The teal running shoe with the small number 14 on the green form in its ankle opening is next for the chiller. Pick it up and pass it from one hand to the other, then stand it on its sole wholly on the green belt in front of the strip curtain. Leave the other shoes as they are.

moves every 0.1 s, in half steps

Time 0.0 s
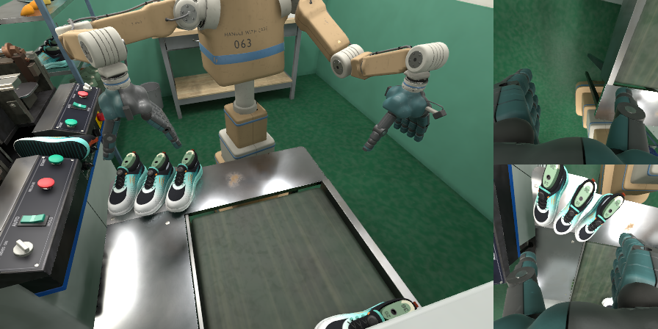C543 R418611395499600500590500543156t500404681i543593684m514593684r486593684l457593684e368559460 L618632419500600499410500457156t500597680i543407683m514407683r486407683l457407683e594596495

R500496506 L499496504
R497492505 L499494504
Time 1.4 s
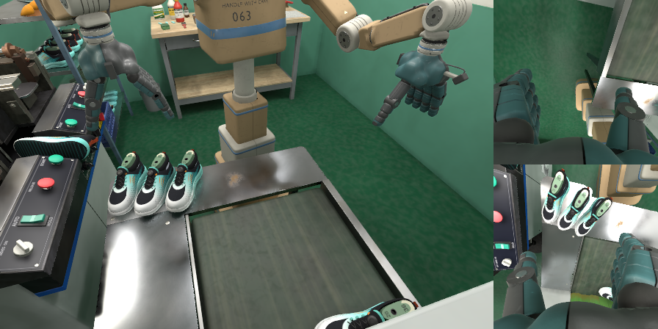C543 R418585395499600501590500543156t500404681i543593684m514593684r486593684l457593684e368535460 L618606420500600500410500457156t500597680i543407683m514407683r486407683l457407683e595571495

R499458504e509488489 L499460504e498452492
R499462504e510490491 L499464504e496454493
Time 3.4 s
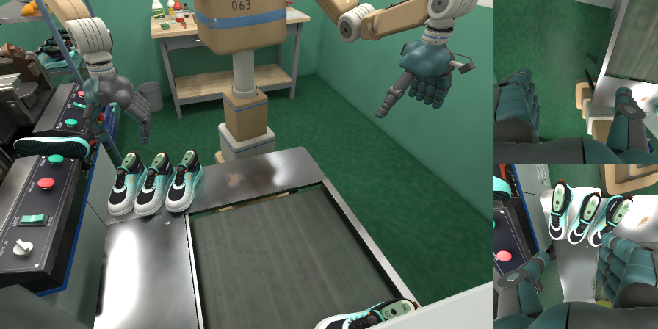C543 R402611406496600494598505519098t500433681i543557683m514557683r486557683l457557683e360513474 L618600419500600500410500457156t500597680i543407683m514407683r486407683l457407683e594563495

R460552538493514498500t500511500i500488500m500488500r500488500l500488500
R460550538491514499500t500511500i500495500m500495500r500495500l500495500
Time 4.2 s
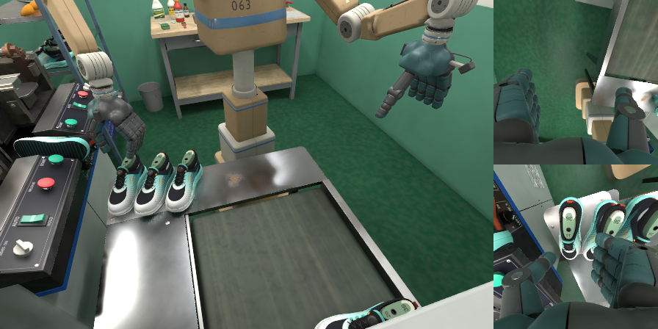C543 R385636421498598482600502498075t500446680i543547684m514547684r486547684l457547684e357510483 L618600419500600500410500457156t500597680i543407683m514407683r486407683l457407683e594563495

R466534538491512499500t500502500i500499500m500499500r500499500l500499500
R472526532493510498500t500509499i500495499m500495499r500495499l500495499
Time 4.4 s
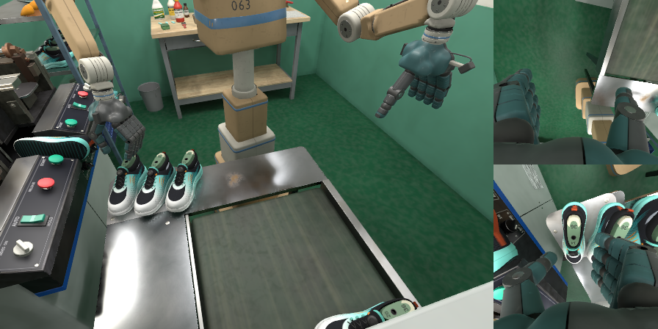C543 R381640425498598479600500493073t500448680i543547684m514547684r486547684l457547684e355514488 L617600420500600500410500457156t500597680i543407683m514407683r486407683l457407683e594562495

R480518523496506499500t500502500i500499500m500499500r500499500l500499500
R487510517t500505500i500498500m500498500r500498500l500498500
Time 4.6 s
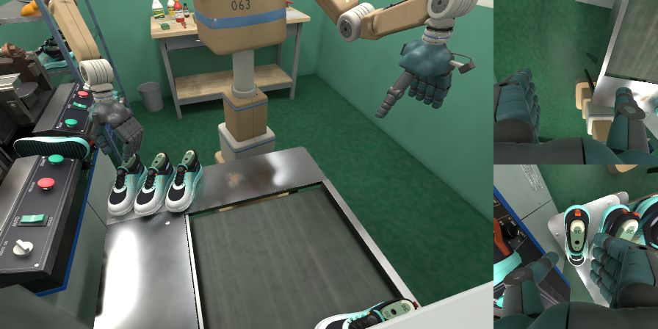C543 R379643426498597477600500491068t500451680i543545683m514545683r486545683l457545683e353517492 L618600419500600500410500457156t500597680i543407683m514407683r486407683l457407683e594562495

R495502510498502501500t500499500i500502500m500502500r500502500l500502500
hold
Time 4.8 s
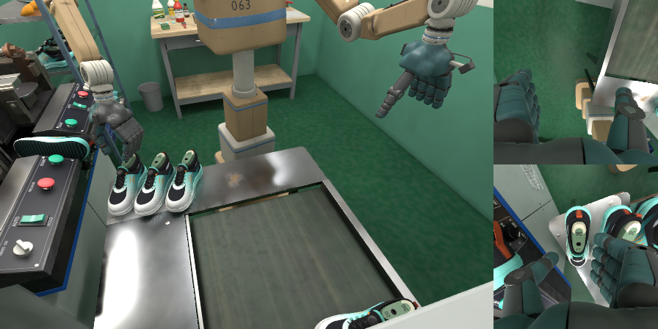C543 R379643427498597477600500491068t500452680i543545683m514545683r486545683l457545683e353518493 L618600419500600500410500457156t500597680i543407683m514407683r486407683l457407683e594562495

Rt500499500
hold
R501496504
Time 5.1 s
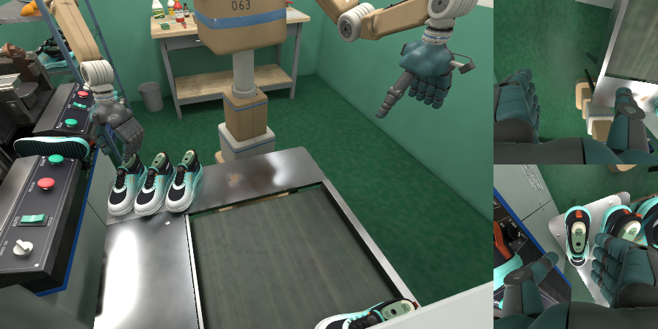C543 R379643427498597477600500491069t500451680i543546683m514546683r486546683l457546683e353518493 L618600419500600500410500457156t500597680i543407683m514407683r486407683l457407683e594562495

R504508507498500501500
R506522511496498501500
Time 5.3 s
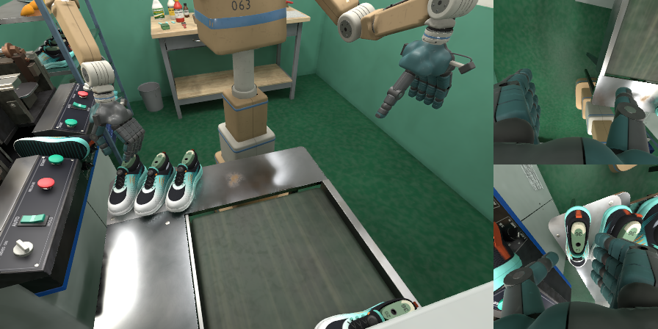C543 R379644427498597476600500491069t500451680i543546683m514546683r486546683l457546683e353521495 L618600419500600500410500457156t500597680i543407683m514407683r486407683l457407683e594562495

R508544512492498501500
R507562515490500501500
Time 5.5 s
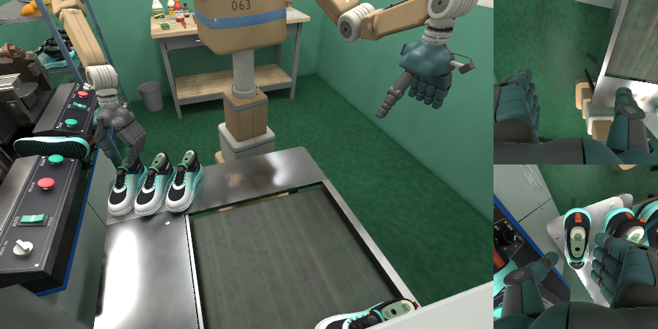C543 R380649428498597474600500492069t500451680i543546683m514546683r486546683l457546683e352531502 L618600419500600500410500457156t500597680i543407683m514407683r486407683l457407683e594562495

R506564513492500501500
R505552509492500501500
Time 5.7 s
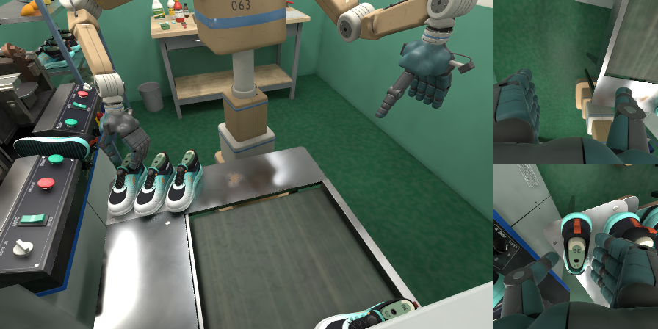C543 R381657429498596471600500492069t500451680i543546683m514546683r486546683l457546683e354545510 L617600420500600499410500457156t500597680i543407683m514407683r486407683l457407683e594562495

R502540508
R502528508496500501500
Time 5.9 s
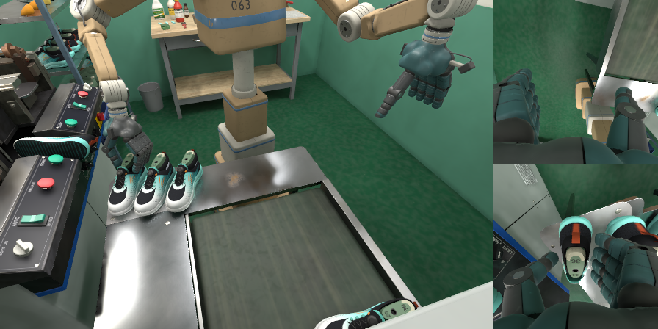C543 R381662429498595469600500492069t500451680i543546683m514546683r486546683l457546683e356552514 L618600420500600500410500457156t500597680i543407683m514407683r486407683l457407683e594562495

R502514506
hold
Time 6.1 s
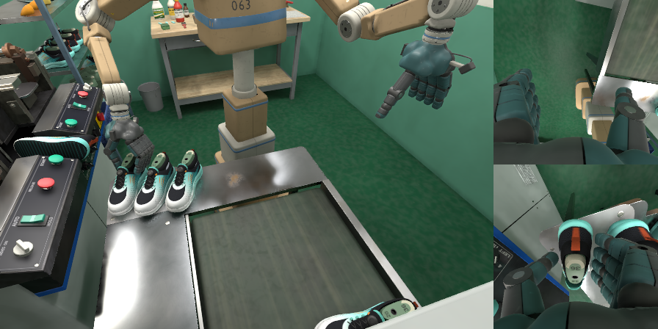C543 R381664429497595468600500492069t500451680i543546683m514546683r486546683l457546683e358555516 L618600419500600500410500457156t500597680i543407683m514407683r486407683l457407683e594562495

hold
hold
hold
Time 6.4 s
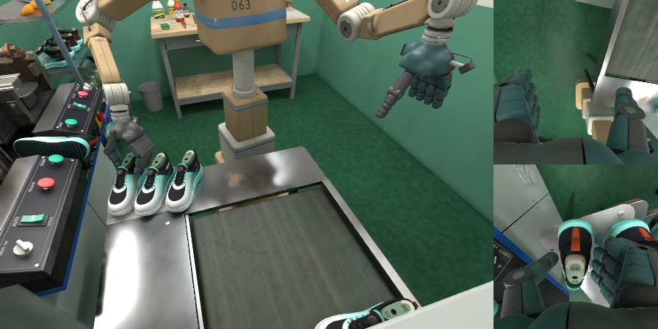C543 R381664429497595468600500492069t500451680i543546683m514546683r486546683l457546683e358555516 L618600419500600500410500457156t500597680i543407683m514407683r486407683l457407683e594562495

hold
R499492504
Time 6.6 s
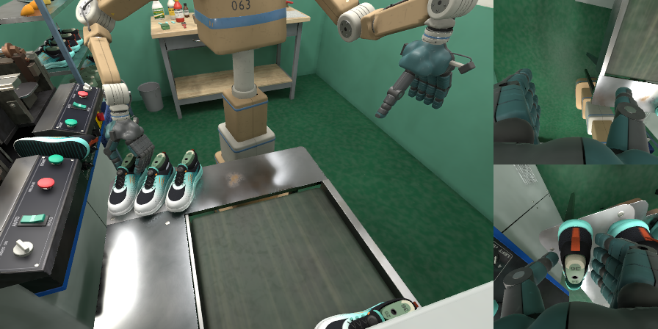C543 R381664429497595468600500492069t500451680i543546683m514546683r486546683l457546683e358555516 L618600419500600500410500457156t500597680i543407683m514407683r486407683l457407683e594562495

R499490504
hold
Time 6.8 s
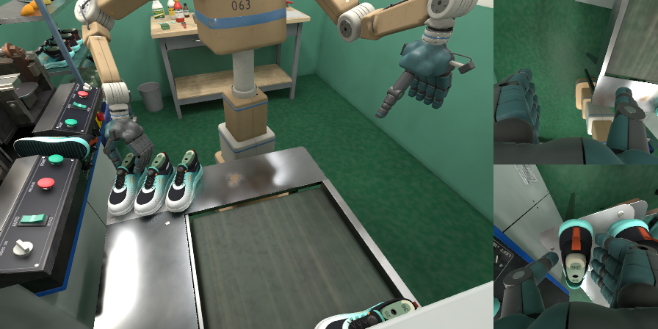C543 R381663429497595468600500492069t500451680i543546683m514546683r486546683l457546683e357554516 L618600419500600500410500457156t500597680i543407683m514407683r486407683l457407683e594562495

hold
Rt500501500i500499500m500499500r500499500l500499500
Rt500507500i500494500m500494500r500494500l500494500
Rt500512500i500488500m500488500r500488500l500488500
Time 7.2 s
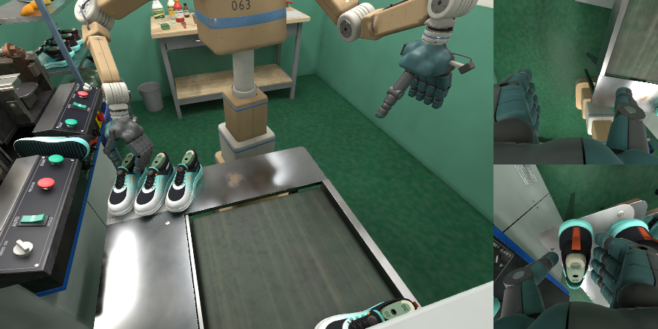C543 R381663429497595468600500492068t500452680i543545683m514545683r486545683l457545683e357554516 L618600419500600500410500457156t500597680i543407683m514407683r486407683l457407683e594562495

Rt500512500i500488500m500488500r500488500l500488500
Rt500512500i500488500m500488500r500488500l500488500
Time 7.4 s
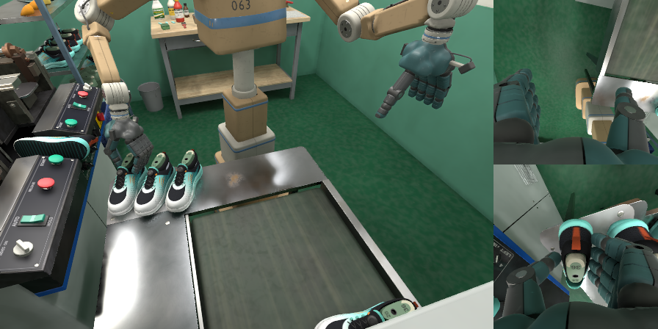C543 R381663429497595468600500492053t500458680i543537683m514537683r486537683l457537683e357554516 L618600419500600500410500457156t500597680i543407683m514407683r486407683l457407683e594562495

Rt500512500i500488500m500501500r500488500l500488500
Rt500502500i500501500m500501500r500501500l500501500
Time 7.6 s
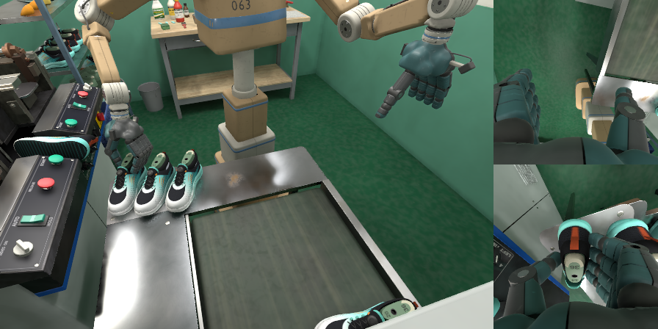C543 R381663429497595468600500492048t500460681i543534684m514534684r486534684l457534684e357554516 L618600419500600500410500457156t500597680i543407683m514407683r486407683l457407683e594562495

Rt500511497i500498499m500498499r500498499l500498499
Rt500519494i500495498m500495498r500495498l500495498
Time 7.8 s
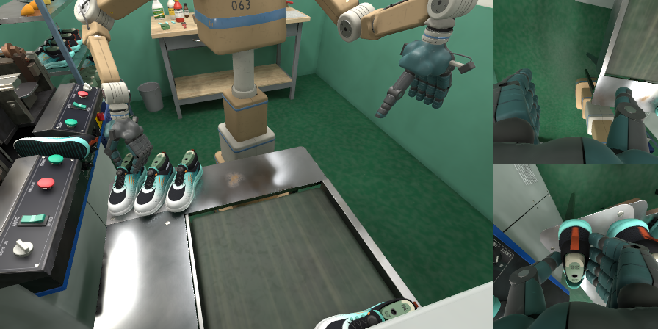C543 R381663429497595468600500492047t500461681i543535684m514535684r486535684l457535684e357554516 L618600419500600500410500457156t500597680i543407683m514407683r486407683l457407683e594562495

Rt500523493i500491498m500491498r500491498l500491498
hold
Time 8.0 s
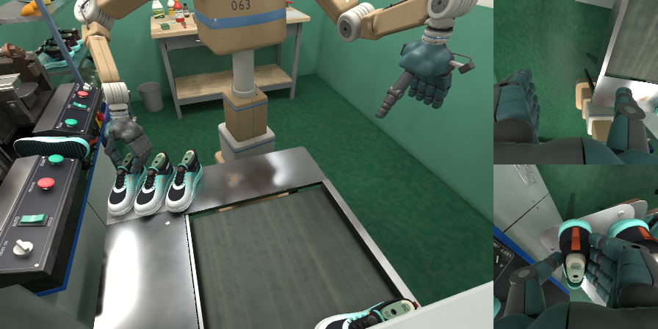C543 R381663429497595468600500492045t500463680i543534683m514534683r486534683l457534683e357554516 L618600419500600500410500457156t500597680i543407683m514407683r486407683l457407683e594562495

Rt500522494i500490498m500490498r500490498l500490498
Rm500490498
Rm500490498
hold
Lt500499500i500501500m500501500r500501500l500501500
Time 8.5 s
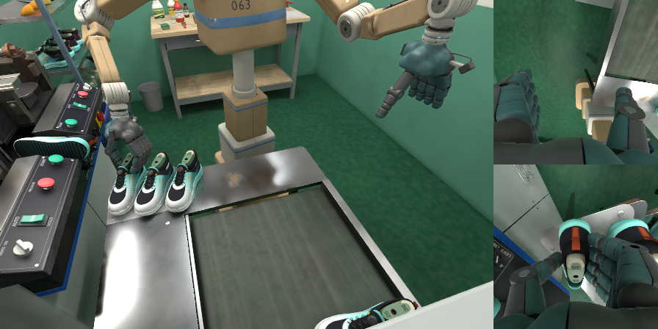C543 R381663429497595468600500491043t500464680i543533683m514533683r486533683l457533683e357554516 L618600419500600500410500457156t500597680i543407683m514407683r486407683l457407683e594562495

R501486497500500500500 Lt500493500i500507500m500507500r500507500l500507500
R499470490503500501500 Lt500488500i500512500m500512500r500512500l500512500
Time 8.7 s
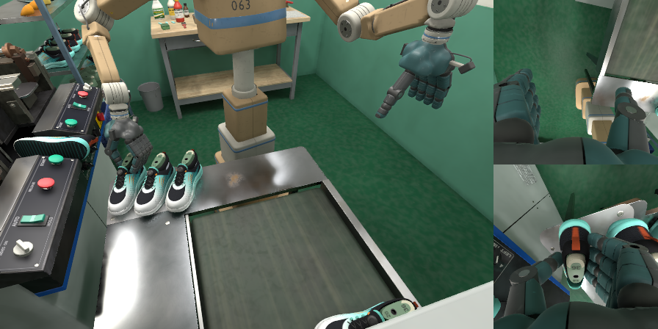C543 R381663429497595468600500491043t500464680i543533683m514533683r486533683l457533683e357553515 L618600419500600500410500457156t500595681i543409684m514409684r486409684l457409684e594562495

R495446478505500503500 Lt500488500i500512500m500512500r500512500l500512500
R493424466507502502500 Lt500490500i500511500m500511500r500511500l500511500
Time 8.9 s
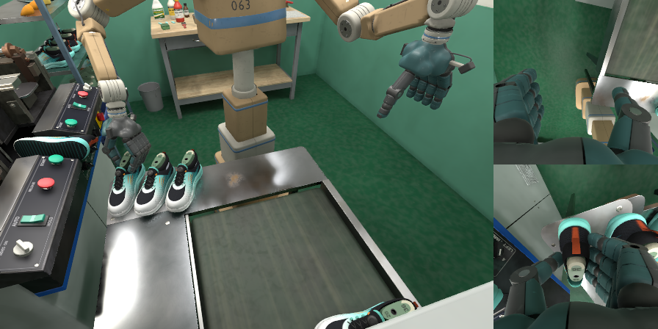C543 R380658427497595470600501491043t500464680i543533683m514533683r486533683l457533683e355548511 L618600419500600500410500457144t500587681i543417684m514417684r486417684l457417684e594562495

R505406456509496501500 Lt500490499i500511500m500511500r500511500l500511500
R523396453507488502500 Lt500490500i500511500m500511500r500511500l500511500
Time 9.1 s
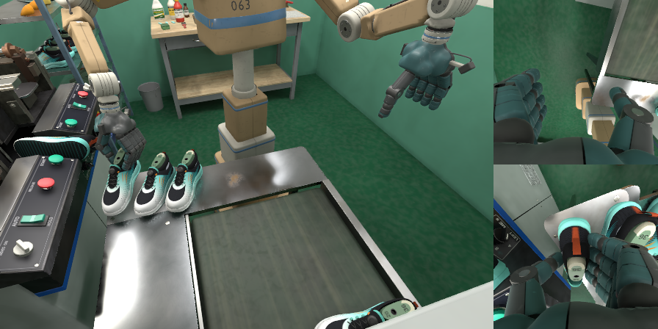C543 R380649422497597474600501492042t500464680i543533683m514533683r486533683l457533683e353536501 L617600419500600500410500457133t500582681i543423684m514423684r486423684l457423684e594562495

R542402453504478499500 Lt500490500i500511500m500511500r500511500l500511500
R559416454501470496500 Lt500490500i500511500m500511500r500511500l500511500
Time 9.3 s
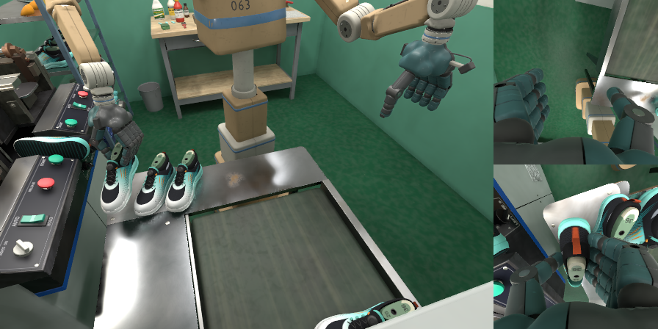C543 R385639417499597477600501500042t500465680i543533683m514533683r486533683l457533683e354523490 L618600419500600500410500457121t500577681i543430684m514430684r486430684l457430684e594562495

R569424453499466496500 Lt500490500i500510500m500510500r500510500l500510500
R573426453496464495500 Lt500490500i500504500m500504500r500504500l500504500
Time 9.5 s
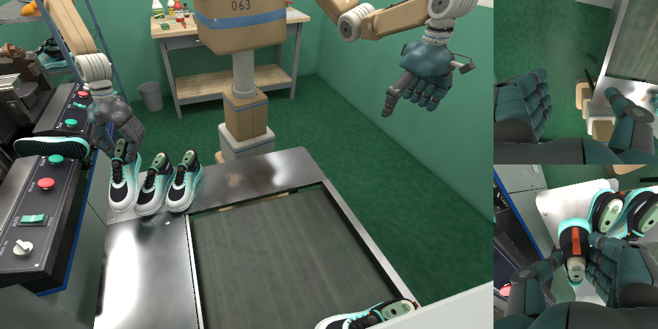C543 R392632412503597478599499512042t500465680i543533683m514533683r486533683l457533683e356516484 L618600419500600500410500457110t500572681i543436684m514436684r486436684l457436684e594563495

R577432458496462495500 L495496504498504501500t500491500i500504500m500504500r500504500l500504500
R580438462496462495500 L492494501494508500500t500498500i500501500m500501500r500501500l500501500
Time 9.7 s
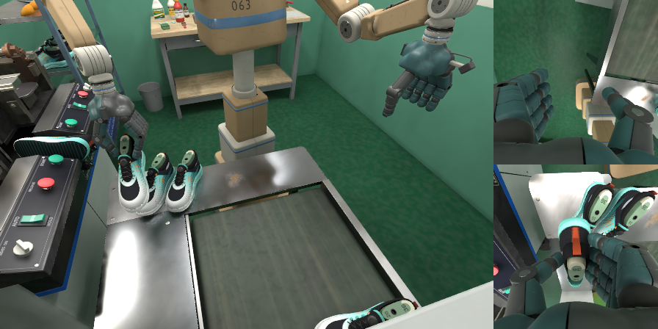C543 R401625407508597479596498527042t500465680i543533683m514533683r486533683l457533683e358514480 L617600419500600499409500458103t500567681i543438684m514438684r486438684l457438684e594563495

R586446466496464493500 L484490497489514499500t500501500i500500499m500500499r500500499l500500499
R589452469494464494500 L477488493485522500500t500497500i500502500m500502500r500502500l500502500
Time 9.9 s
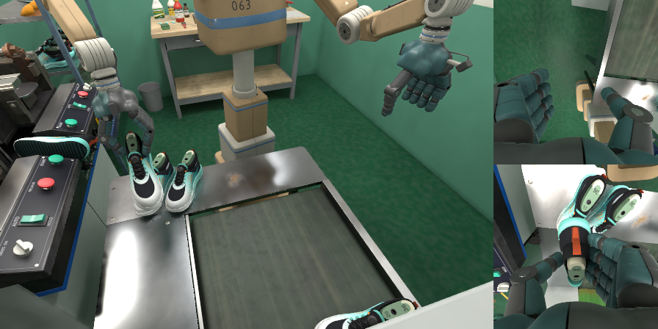C543 R410619402513597480592496540042t500465680i543533683m514533683r486533683l457533683e358520479 L616599418500600495407499463101t500566681i543439684m514439684r486439684l457439684e594565496

R592458472494464494500 L474488490484528501500t500493500
R597464475494464494500 L471488488482530502500t500501499i500501500m500501500r500501500l500501500
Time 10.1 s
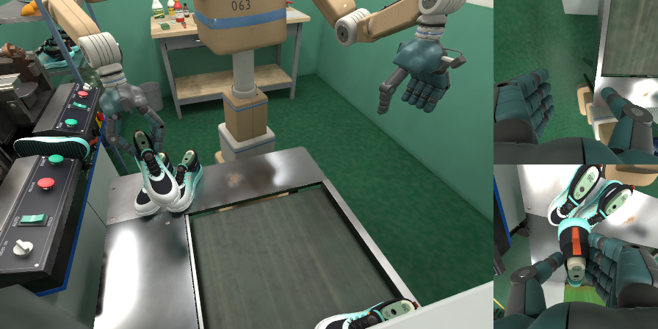C543 R420615399517597481585495552042t500465680i543533683m514533683r486533683l457533683e359532477 L613598417500599489404497473099t500565681i543439684m514439684r486439684l457439684e593567498

R602470478491464492500 L470486486479530500500t500501499
R607474480491464492500 L469486487479530500500t500494500i500504500m500504500r500504500l500504500
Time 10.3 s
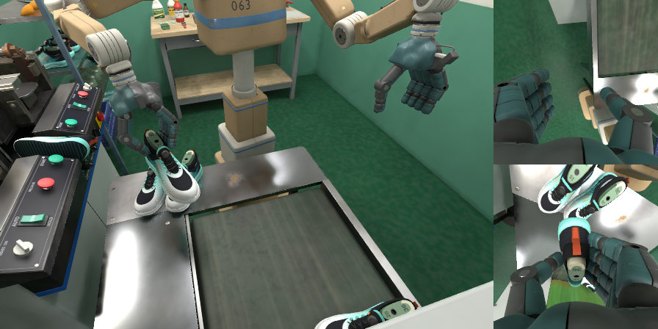C543 R430613396522596482577495564042t500465680i543533683m514533683r486533683l457533683e363545474 L609597415498598482401495485098t500564681i543440684m514440684r486440684l457440684e592570499

R608476482491464492500 L469486487479530500500t500499500i500501500m500501500r500501500l500501500
R606476483491464492500 L469488489480530502500i500499500m500499500r500499500l500499500
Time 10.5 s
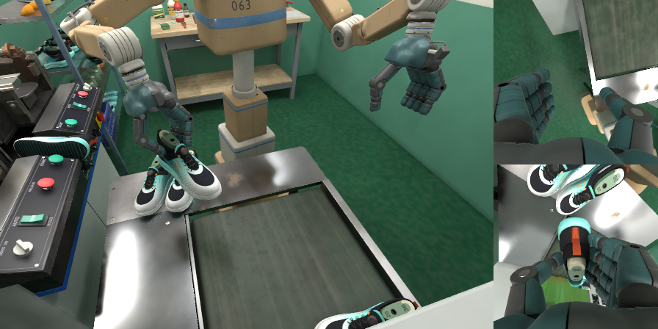C543 R442611394526595483567495574042t500465680i543533683m514533683r486533683l457533683e371558469 L606596413496597474400495497094t500562681i543442684m514442684r486442684l457442684e591573501

R606476483492464494500 L470486486480532502500i500499500m500499500r500499500l500499500
R606476483491464492500 L470486486479532500500i500499500m500499500r500499500l500499500
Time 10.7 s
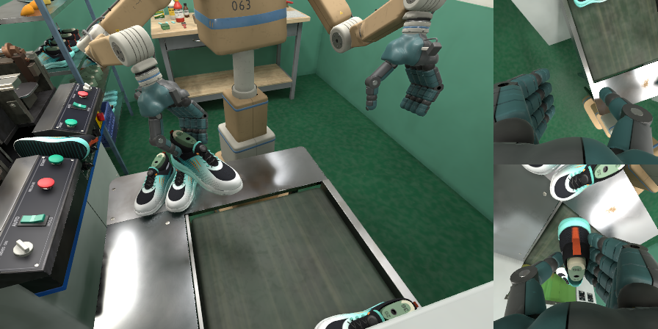C543 R453609391530594485556496583042t500465680i543533683m514533683r486533683l457533683e381568463 L602594411492594468401495510096t500562681i543441684m514441684r486441684l457441684e591574503

R604478483491464492500 L469486487479530500500
R598480485491464492500 L467488490480530502500
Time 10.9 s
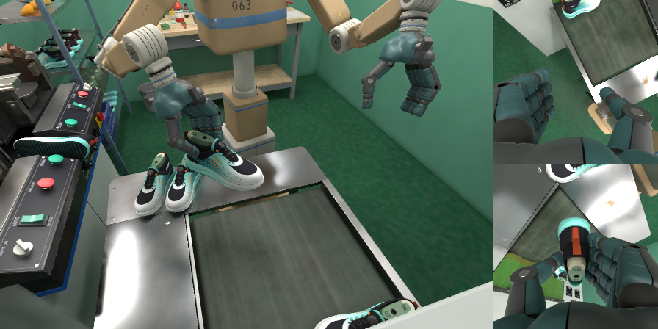C543 R465607389534593487543497590042t500465680i543533683m514533683r486533683l457533683e393575458 L599593409488592462402496522096t500563681i543441684m514441684r486441684l457441684e591576504

R598482485494464494500 L467488488480532502500
R596482486494464494500 L467490488479532500500
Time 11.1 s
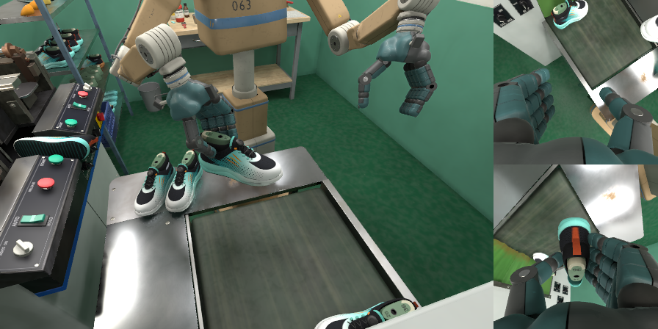C543 R476606387537592490530498595042t500465680i543533683m514533683r486533683l457533683e404579454 L595592407483588457406498534096t500563681i543441684m514441684r486441684l457441684e590578505

R595484488494464494500 L465492488479530500500
R591486490494464494500 L461492489479530500500
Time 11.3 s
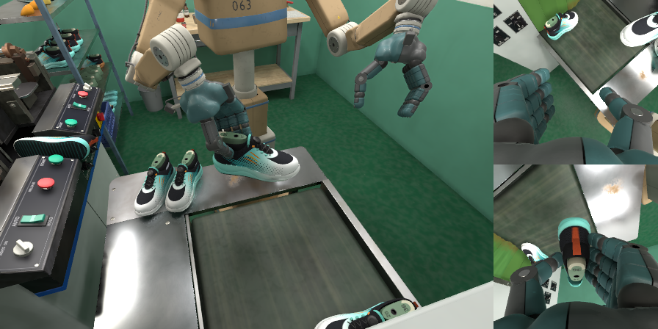C543 R486605385539592494516499599042t500465680i543533683m514533683r486533683l457533683e416582450 L591592405478585452411502545096t500563681i543441684m514441684r486441684l457441684e589579506

R589488490496464495500 L458492488479532500500
R587490491496464495500 L458494488481532500500
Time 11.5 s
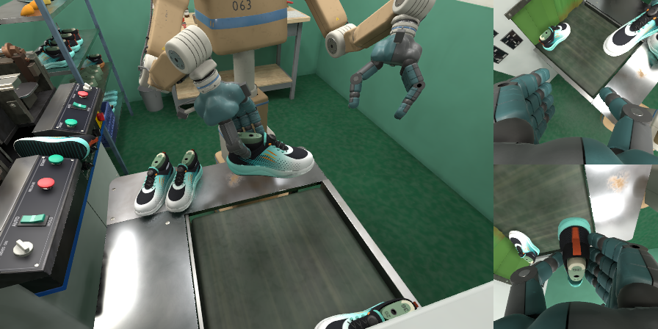C543 R496604384541591499502500600042t500465680i543533683m514533683r486533683l457533683e427582446 L586591403472581449417506555096t500563681i543441684m514441684r486441684l457441684e588581507

R588492493496464495500 L457496491481530500500
R588490493496464495500 L455498491479530500500
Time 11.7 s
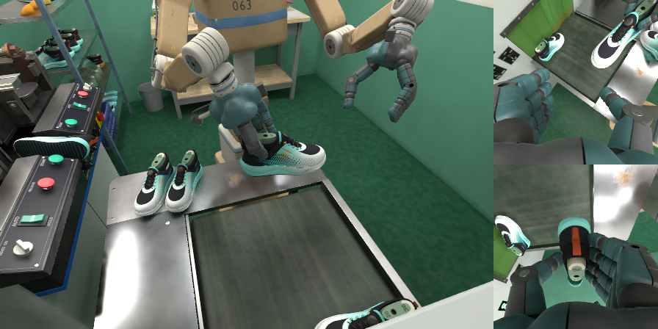C543 R506604382541591504488501599042t500465680i543533683m514533683r486533683l457533683e437581443 L581591401466578447424510564096t500563681i543441684m514441684r486441684l457441684e587582507

R588490493494464496500 L453498490479532500500
R585490491494464496500 L453500490481532500500
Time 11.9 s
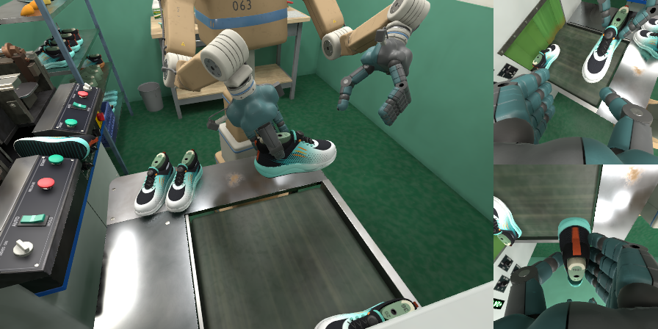C543 R515604381541591509474502597042t500465680i543533683m514533683r486533683l457533683e447577441 L576591400460574446432516572096t500563681i543441684m514441684r486441684l457441684e585583508

R582490493496466495500 L453502492483530499500
R576490494496468495500 L454502494483526499500
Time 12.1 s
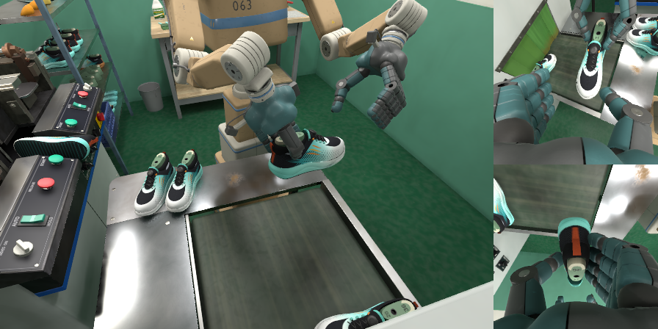C543 R525604380540591514461503592042t500465680i543533683m514533683r486533683l457533683e456573438 L571592398454570446441521578096t500563681i543441684m514441684r486441684l457441684e583584507

R558490496497476497500 L461500496485520500500
R537490498499484496500 L472500498490514501500
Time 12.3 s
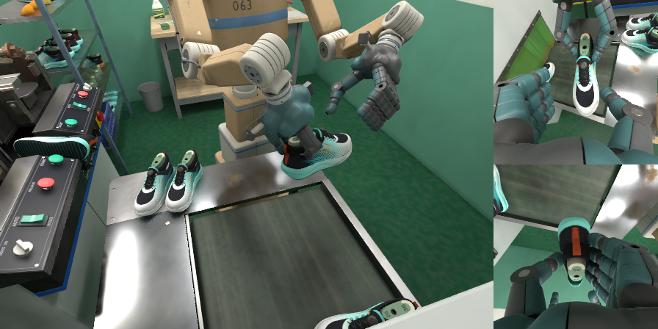C543 R532604379539591517451504587042t500465680i543533683m514533683r486533683l457533683e463568436 L566592397450567446448526581096t500563681i543441684m514441684r486441684l457441684e581584507

R519492500499492496500 L484498501496510501500
R505492503 L492496502498504501500
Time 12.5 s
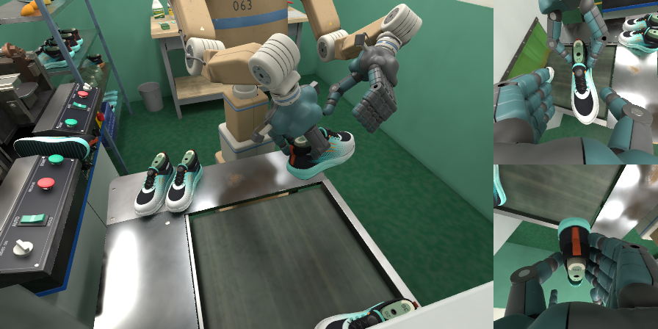C543 R535604378538591519448505585042t500465680i543533683m514533683r486533683l457533683e466566436 L564592397447566447451527583096t500563681i543441684m514441684r486441684l457441684e580584506

hold
hold
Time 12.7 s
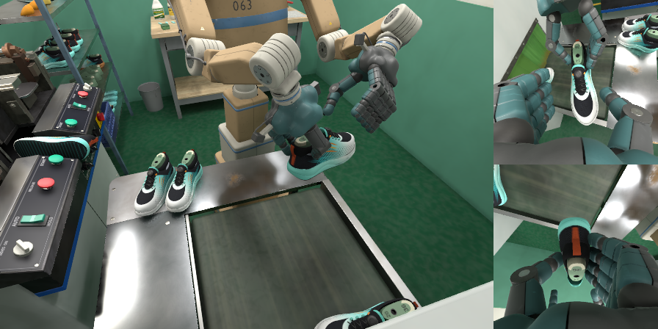C543 R535604378538591518448505585042t500465680i543533683m514533683r486533683l457533683e466566436 L564592397447566447451528583096t500563681i543441684m514441684r486441684l457441684e580584507

hold
R499494504503500497500 L501496504
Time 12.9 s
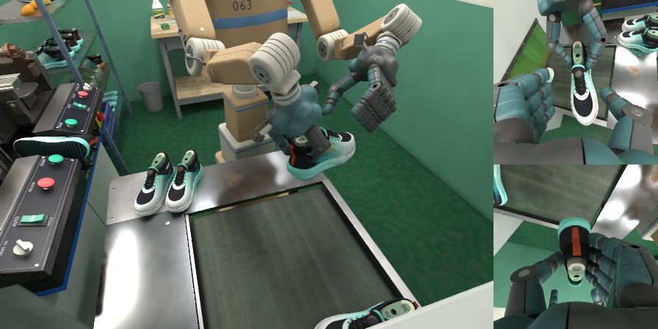C543 R535604378539591518448505585042t500465680i543533683m514533683r486533683l457533683e466566436 L564592397447566447451528583096t500563681i543441684m514441684r486441684l457441684e580584507

hold
L500494506
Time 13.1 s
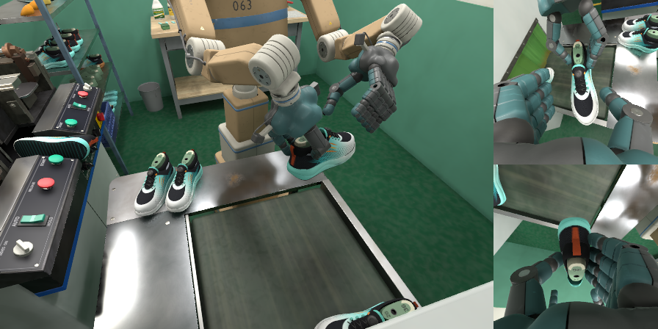C543 R535604378539590519448504585042t500465680i543533683m514533683r486533683l457533683e466566436 L564592397447566447451528583096t500563681i543441684m514441684r486441684l457441684e580584507

hold
L500494506
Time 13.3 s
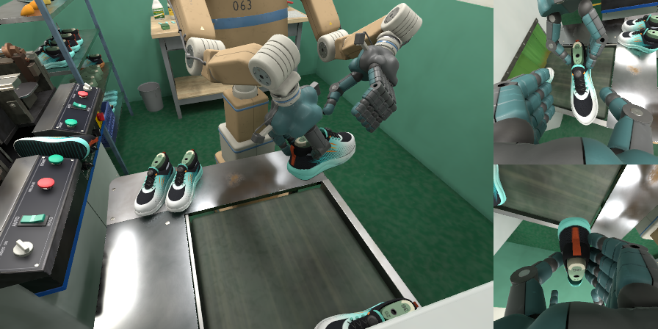C543 R535604378539590519448504585042t500465680i543533683m514533683r486533683l457533683e466566436 L564592397447566447451528583096t500563681i543441684m514441684r486441684l457441684e580585507

R497492505
hold
hold
